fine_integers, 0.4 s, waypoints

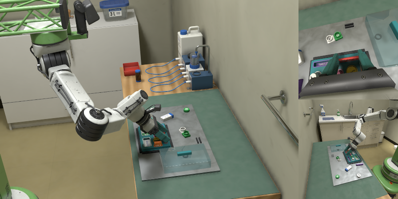R 759 -34 850, 68 1 -74, 1 -100 0, 59. Base. Camera 598 -1555 1861, 6 88 -47, 99 -10 -7
75891,-3433,85016,-29212,-182,-11408,5923,0,0,0

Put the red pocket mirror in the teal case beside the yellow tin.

75905,-3435,84982,-29216,-182,-11404,7423,18,15,-5
